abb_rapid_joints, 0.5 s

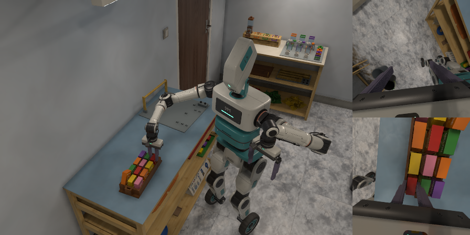R joints 70 40 -73 81 -106 91 11, 533 -257 78, 0 -1 -100, 47 -88 0, 33. L joints 156 75 -122 108 -64 115 -145, 330 400 377, 0 0 -100, 0 -100 0, 128. Torso joints 391. Base. Camera 1267 933 1481, -49 -62 -61, -78 63 -2
T_ROB_R: MoveAbsJ [69.8,40.2,-72.9,81.1,-105.9,91.5,10.5], vmax, fine, tool0;
T_ROB_R: g_MoveTo 32.7;
T_ROB_L: MoveAbsJ [156.0,75.0,-122.3,108.4,-64.4,115.2,-145.5], vmax, fine, tool0;
T_ROB_L: g_MoveTo 128.0;
Set_torso [391.5];
Set_base [0.0,0.0,0.0];

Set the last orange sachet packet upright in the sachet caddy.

T_ROB_R: MoveAbsJ [72.0,40.7,-71.9,82.3,-104.6,94.3,11.0], vmax, fine, tool0;
